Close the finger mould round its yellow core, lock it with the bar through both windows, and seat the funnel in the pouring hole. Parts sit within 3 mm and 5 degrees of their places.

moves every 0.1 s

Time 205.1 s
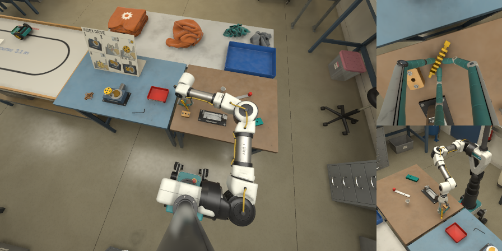C569 R493728382495600507586500552020t500482699i513508699m486508699e562638315

Rt500511496i490493495m513492495
Rm511492495
Rt500511497i494494498m509491496
Rt500508498i500496500m501493499
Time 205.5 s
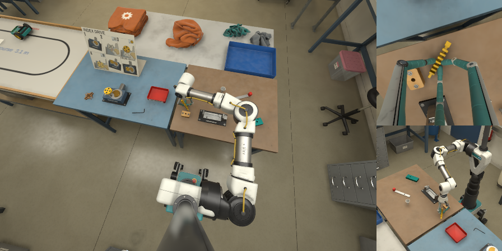C569 R493728381495600507586500552013t500483698i509507697m491508697e562638315

Ri500495500
Rm501493499
hold
R499495500
R499488500
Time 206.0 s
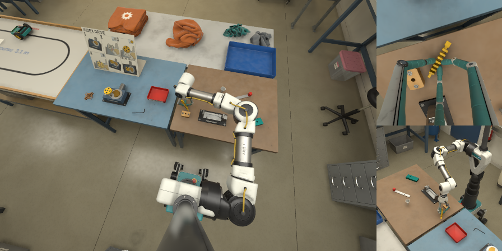C569 R493728381495600507586500552015t500483699i509507698m490507698e562638314

R499480499t500510497i501495499m501492498
R501474498500499500500
R508469494500496500500
R518464489500491500500t500509498i501495500e520480492
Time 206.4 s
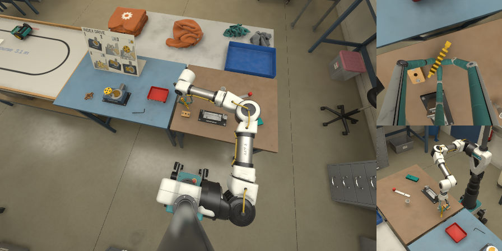C569 R493721381495600507585500553015t500483699i509507697m490507698e564634314

R530462484500486500500
R540466479500482500500
R547473475499480500500
R552480473499480500500
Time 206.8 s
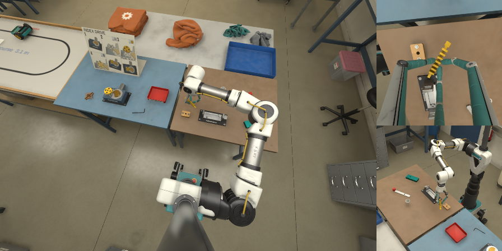C569 R506709375493600507573500568015t500482699i509506698m490507698e579628308

R554485472499480500500t500511496i501494499e553495475
R554490471499480500500t500510497i502495500m500493499e552499473
R554496471499480500500i501494500m501493499e549501470
R553500471499480500500t500508498i502495500
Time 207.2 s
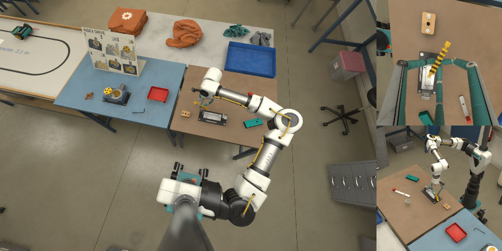C569 R525705365492600505554501584015t500483699i510506698m490507698e597626298

R549504473499480500500t500509497
R542507477499480500500t500510497
R532509482499482499500m500493499
R522509488499485499500
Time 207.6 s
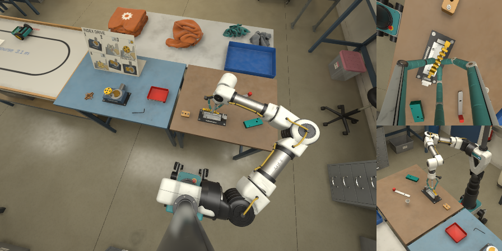C569 R540708357490600502533501594015t500482699i510506698m490507698e610630289

R512507492499489499500
hold
hold
hold
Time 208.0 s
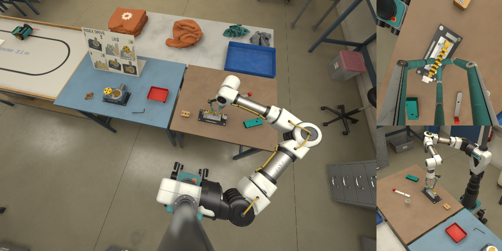C569 R544710355491600500523502597015t500482699i510506698m490507698e612631287

hold
hold
R499504500500500502500
R499510501500501504500
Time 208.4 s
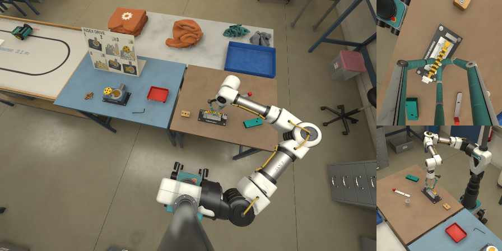C569 R544710355490600500523502597015t500482699i510506698m490507698e612632287

R499518501e504511499
R499522500e503511500
R498523500e502511501
R498520500e501512502
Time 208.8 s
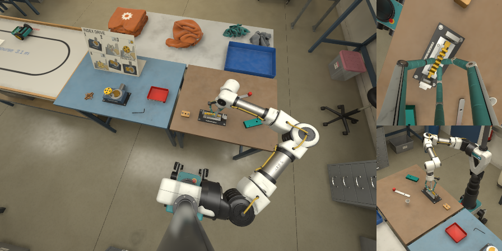C569 R543718355487599500524503597015t500482699i510506698m490507698e613635287

R498512500e501508501
R499505499e501504500
hold
hold
hold
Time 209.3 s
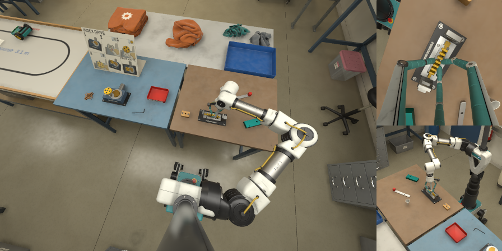C569 R543721355487599500524503597015t500482699i510506698m490507698e613637287

R499499499501499501500
R499500499
R499502498
R499503499
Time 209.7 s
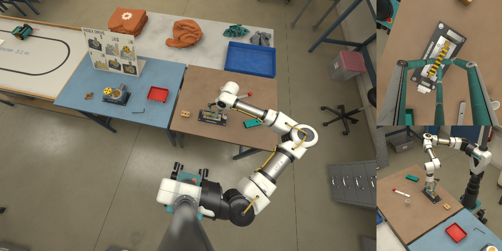C569 R543721355486599501523502597015t500482699i510506698m490507698e614637287

R499503499
hold
R500500499
R501499498
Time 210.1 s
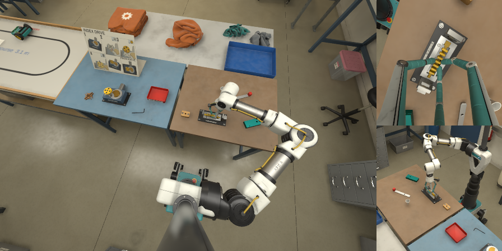C569 R544722355486599501523502597015t500482699i510506698m490507698e614638287

hold
R500500499
R498501500
R498502500
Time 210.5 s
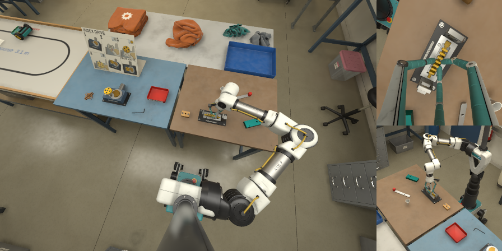C569 R544722355486599501523502597015t500482699i510506698m490507698e614638286

hold
hold
hold
Rt500496500i503502499m497502499
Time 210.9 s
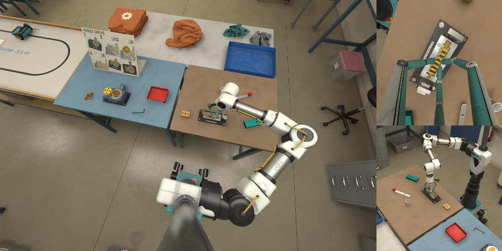C569 R544723355486599501523502597015t500482699i510506698m490507698e614638287

hold
Rt500497499
Rt500497499i504502500m496502500
Rt500498500i506503501m494503501
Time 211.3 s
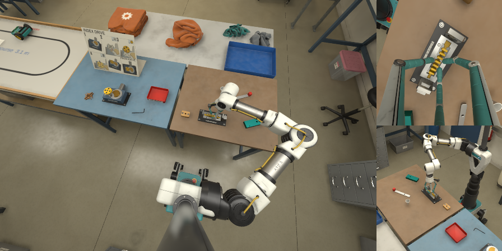C569 R544723355486599501523502597025t500477698i514509697m486509697e614638287

Ri507503502m493503502
Ri505503502m492503502
Rt500500501m492503502
R499500499m492503502
Rm493503502
hold
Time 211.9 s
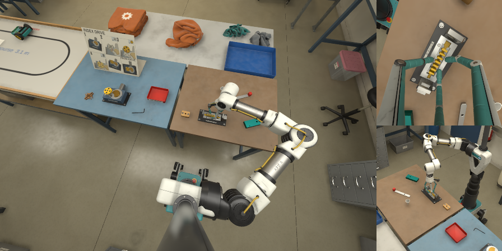C569 R544722355486599501523502597034t500477700i520512699m480511698e614638287

Rm494503502
Rm494504502
R499499499m493504503
R499491499m492505503
R501481499m492506503
R506470499500499499500
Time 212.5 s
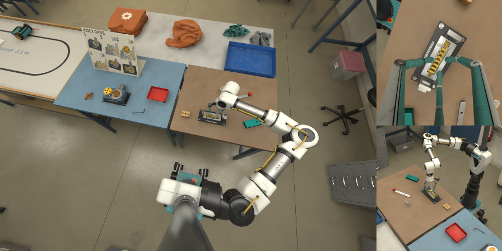C569 R544719355486599501523502597040t500477700i520512699m473517701e614637286

R513464497501497498500i501500500m503498499e506483489
R527464496501494495500t500499500m506496498e509482485
R540467494502491492500m506496498e513485481
R551474493502490491500e516490477
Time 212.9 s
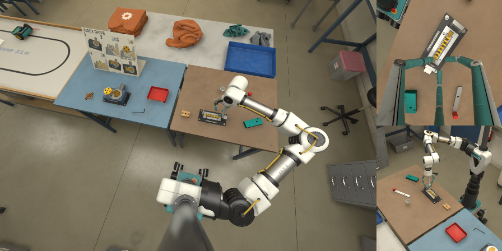C569 R555707354492600502516499599036t500476700i521512699m478513699e617631282

R556481492501489491500m501499500e518495475
R559488492501489491500e518498475
R560494492501490491500e518502475
R560499492501490491500e518506475
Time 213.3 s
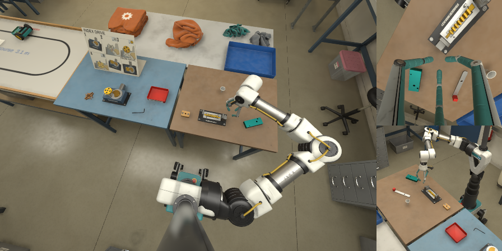C569 R576704352502600504503496600036t500476700i521512699m479513700e623630273

R561503492500490490500e517507475
R560507492500490490500e516509476
R558512492500490490500e514509478
R554519493500490490500
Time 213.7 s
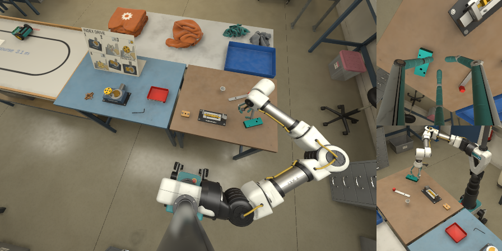C569 R598707349512599505490497599036t500476700i521512699m479513700e629633264

R548523494499489490500
R536525495499490491500
R525523496499492492500
R512515497500495494500
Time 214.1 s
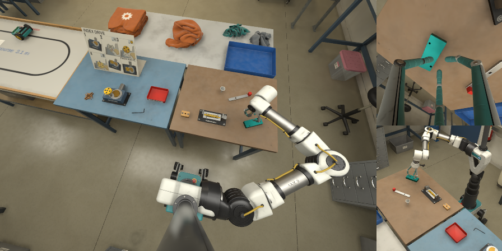C569 R611716348522597505479500598036t500476700i521512699m479513700e631637260

hold
R500500499
hold
hold
Rt500483501i493496500m508495500
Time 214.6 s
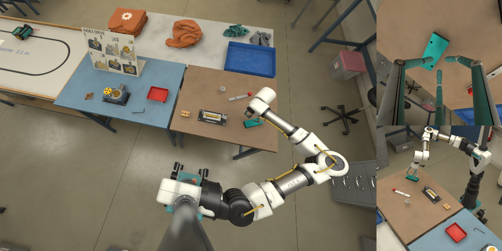C569 R612717348524597506478500597036t500476700i521512699m479513700e632638259

Rt500477503
Rt500477502
Rt500478500
Rt500482498
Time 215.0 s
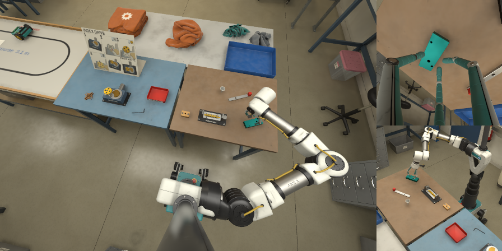C569 R612717348524597506478500597044t500447702i514508699m487508699e632638259

Rt500484497
Rt500491498
hold
hold
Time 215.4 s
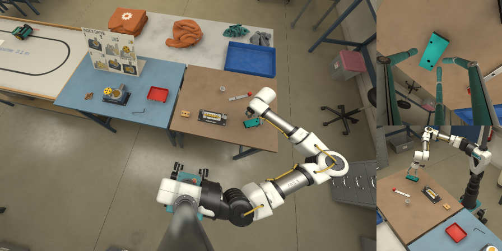C569 R612717348524597506478500597055t500431699i514508699m487508699e632638259

hold
R501508501500499500500
R504517503500498500500
R506523503
R506522503
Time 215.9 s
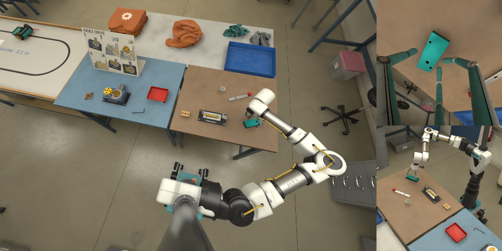C569 R613721348523597506476500597055t500431699i514508699m487508699e632640260

R504519501
R503516500
R502511497
R502507495
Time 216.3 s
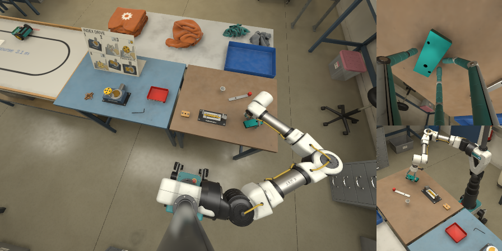C569 R615728349523597506476500597055t500431699i514508699m487508699e632643260

Re502499495
hold
hold
hold
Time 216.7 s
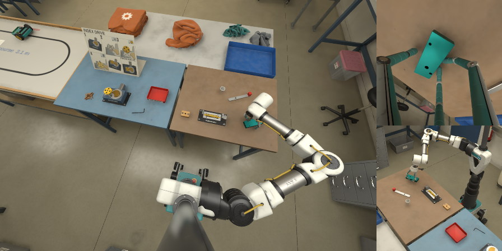C569 R616729348523597506476500597055t500431699i514508699m487508699e633642259

hold
Rt500514500
Rt500523500
Rt500523500
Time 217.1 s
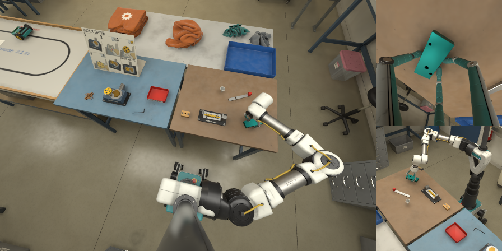C569 R616729348523597506476500597044t500446699i514509699m487508700e632642259

Rt500519500
Rt500521498i499498500m500498500
Rt500523497i499494500m500495499
Rt500523497i498489499m500490498
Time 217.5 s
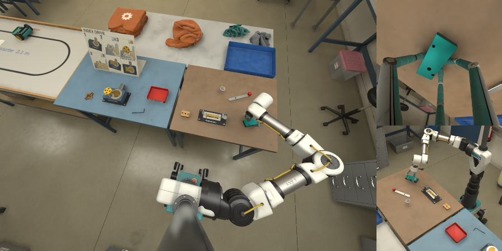C569 R616729348523597506476500597044t500454699i514514700m486513700e633642259

Rt500523497i498483498m501484498
Ri497480496m502481496
Ri495479495m505479496
hold
hold
